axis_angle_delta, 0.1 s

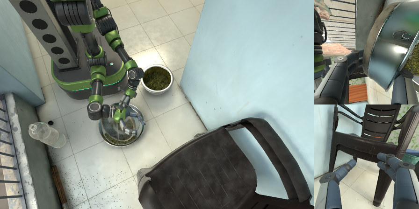R 240 -650 395, 65 -76 3, -74 -61 28, 49, tips 0 -34 146, 12 33 146, -12 33 146. L 164 -466 235, -60 -77 -20, 12 16 -98, 15, tips 0 24 141, 12 -7 147, -12 -9 147. Camera 230 -930 1290, 13 39 -91, 97 -23 4

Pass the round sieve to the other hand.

right position: 0.0 0.0 0.0; gripper: 4.9; thumb: 0.0 0.0 0.0; index: 0.0 0.0 0.0; middle: 0.0 0.0 0.0
left position: 0.0 0.0 -0.1; rotation: 0.78 -0.62 0.06 0.4; gripper: 0.1; thumb: 0.0 -0.8 0.0; index: 0.0 2.5 -1.5; middle: 0.0 2.8 -1.7
